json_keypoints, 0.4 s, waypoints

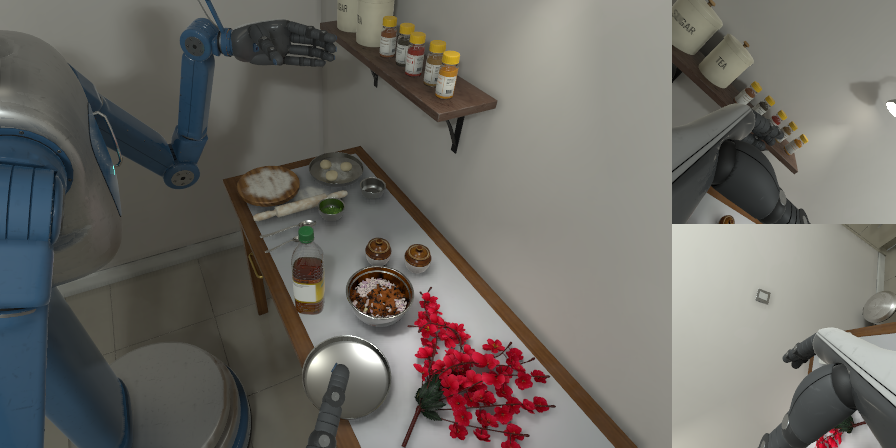R 452 -688 434, 84 53 12, 53 -75 -39, 136, tips 21 -16 175, 33 148 177, 9 149 178, -15 57 99, -31 55 91. L 646 83 591, 35 -94 -5, -94 -35 1, 136, tips 21 15 175, 30 -148 177, 6 -149 178, -18 -150 173, -40 -147 146. Camera 297 -862 958, 31 67 -67, 91 -41 0
{"right": {"points": [351.5, -751.2, 420.0, 410.9, -628.8, 464.7, 493.7, -746.4, 403.6], "thumb": [21.4, -15.7, 175.2], "index": [33.2, 148.0, 177.3], "middle": [8.8, 149.1, 178.0], "ring": [-15.1, 57.4, 99.2], "little": [-30.7, 55.2, 90.8]}, "left": {"points": [604.0, 195.3, 596.5, 572.4, 55.7, 591.4, 718.9, 110.1, 589.9], "thumb": [21.3, 15.4, 175.3], "index": [29.9, -148.4, 177.0], "middle": [5.7, -149.0, 177.9], "ring": [-17.8, -149.9, 172.6], "little": [-39.9, -147.0, 145.9]}}

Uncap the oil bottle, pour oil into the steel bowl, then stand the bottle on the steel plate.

{"right": {"points": [358.9, -744.9, 420.4, 416.5, -621.4, 459.3, 499.4, -734.9, 404.9], "thumb": [21.3, -8.8, 176.2], "index": [33.3, 140.3, 177.8], "middle": [8.8, 142.1, 178.0], "ring": [-14.1, 57.4, 94.2], "little": [-29.7, 55.2, 84.8]}, "left": {"points": [606.3, 191.2, 587.5, 577.2, 52.5, 582.3, 718.9, 105.2, 581.0], "thumb": [21.3, 8.4, 176.3], "index": [29.9, -141.4, 178.0], "middle": [5.7, -142.0, 177.9], "ring": [-17.8, -142.9, 172.6], "little": [-39.9, -142.0, 148.9]}}
